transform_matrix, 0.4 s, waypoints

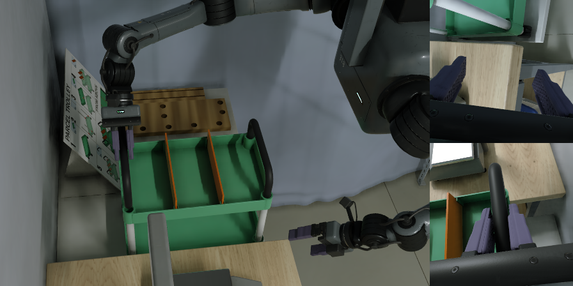R 641 1 385, 1 75 -66, 100 0 1, 23. L 191 190 186, 66 -36 -66, -69 8 -72, 94. Base. Camera 647 996 1519, -16 -66 -74, -98 17 6
right matrix: -0.010 1.000 0.011 0.641 0.662 -0.001 0.750 0.001 0.750 0.015 -0.662 0.385; gripper: 0.023
left matrix: -0.310 -0.685 0.659 0.191 -0.931 0.078 -0.357 0.190 0.193 -0.724 -0.662 0.186; gripper: 0.094
base: 0.000 0.000 0.000

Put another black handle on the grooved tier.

right matrix: -0.001 1.000 0.002 0.642 0.661 -0.001 0.750 0.000 0.750 0.002 -0.661 0.377; gripper: 0.000
